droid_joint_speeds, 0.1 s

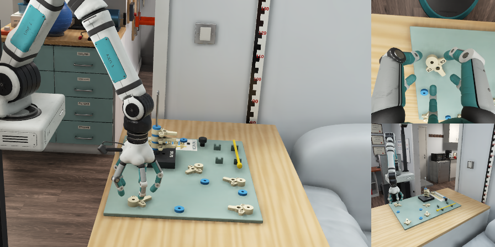R joints 20 21 129 1 30 -60, 437 -136 69, 0 1 -100, 78 63 1, 81, tips 0 -49 147, 46 -15 146, 29 39 147, -29 39 147, -46 -15 146. Torso joints 691. Base. Camera 529 -1547 802, 3 94 -35, 100 -1 6

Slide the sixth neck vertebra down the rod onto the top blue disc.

[-0.01, 0.02, -0.01, 0.00, -0.01, 0.01, 0.49, 0.000, 0.000, 0.000, 0.000, 0.000, 0.000, 0.000, 0.000, 0.000, 0.000, 0.000, 0.000, 0.000, 0.000, 0.000, 0.000, 0.000, 0.000, 0.00]
